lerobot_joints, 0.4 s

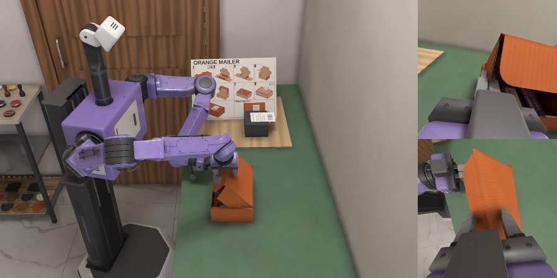R joints 129 25 47 89 -11 -67 -49, 531 -57 974, -5 42 -91, 98 17 3, 59. L joints 89 23 59 122 -130 -137 172, 506 73 904, 98 16 -12, 16 -99 1, 6. Torso joints 687. Base. Camera 804 -1181 2000, -23 77 -60, 96 26 -3
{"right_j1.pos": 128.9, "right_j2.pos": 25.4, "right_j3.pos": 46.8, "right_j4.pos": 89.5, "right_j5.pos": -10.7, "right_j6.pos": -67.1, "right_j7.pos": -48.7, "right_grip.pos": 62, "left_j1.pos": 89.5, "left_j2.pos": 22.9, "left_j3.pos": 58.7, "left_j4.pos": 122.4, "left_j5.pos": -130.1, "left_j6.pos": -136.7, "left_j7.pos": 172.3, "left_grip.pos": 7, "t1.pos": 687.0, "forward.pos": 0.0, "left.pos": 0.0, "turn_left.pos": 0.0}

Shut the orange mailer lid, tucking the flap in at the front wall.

{"right_j1.pos": 131.1, "right_j2.pos": 27.7, "right_j3.pos": 45.2, "right_j4.pos": 95.8, "right_j5.pos": -19.3, "right_j6.pos": -55.1, "right_j7.pos": -52.1, "right_grip.pos": 61, "left_j1.pos": 89.7, "left_j2.pos": 23.0, "left_j3.pos": 58.5, "left_j4.pos": 122.7, "left_j5.pos": -130.5, "left_j6.pos": -136.3, "left_j7.pos": 172.4, "left_grip.pos": 0, "t1.pos": 687.0, "forward.pos": 0.0, "left.pos": 0.0, "turn_left.pos": 0.0}
